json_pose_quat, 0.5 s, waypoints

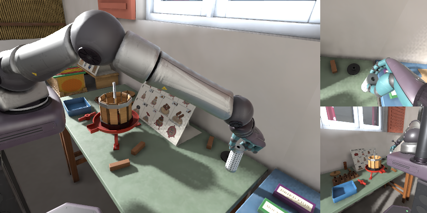R 602 -437 167, 12 28 -95, 92 -39 1, 31, tips 15 24 124, 24 68 125, 6 71 125, -10 40 60, -21 40 55. Base. Camera 64 -661 569, 56 69 -46, 79 -61 5
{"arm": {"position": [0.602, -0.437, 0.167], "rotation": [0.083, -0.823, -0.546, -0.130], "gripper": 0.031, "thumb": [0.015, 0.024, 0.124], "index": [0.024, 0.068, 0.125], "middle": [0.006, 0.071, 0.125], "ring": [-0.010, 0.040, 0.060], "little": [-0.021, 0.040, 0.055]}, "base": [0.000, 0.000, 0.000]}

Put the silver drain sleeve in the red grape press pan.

{"arm": {"position": [0.546, -0.297, 0.244], "rotation": [0.115, -0.665, -0.731, -0.103], "gripper": 0.016, "thumb": [0.015, 0.035, 0.122], "index": [0.023, 0.064, 0.124], "middle": [0.006, 0.064, 0.123], "ring": [-0.010, 0.041, 0.058], "little": [-0.021, 0.041, 0.051]}}
